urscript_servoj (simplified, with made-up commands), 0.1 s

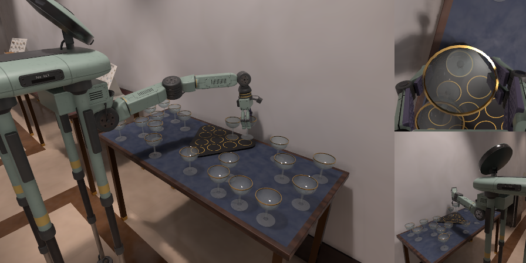R joints 8 102 100 39 70 84 26, 861 -354 134, 6 -16 -99, -95 -32 0, 86. Torso joints 584. Base. Camera -243 -1039 714, 64 63 -44, 69 -73 -3
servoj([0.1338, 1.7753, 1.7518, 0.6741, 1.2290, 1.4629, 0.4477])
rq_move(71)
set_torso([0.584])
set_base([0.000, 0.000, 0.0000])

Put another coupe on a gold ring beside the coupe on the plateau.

servoj([0.0982, 1.7566, 1.7567, 0.7334, 1.2378, 1.4289, 0.4289])
rq_move(92)
set_base([0.000, 0.000, 0.0001])
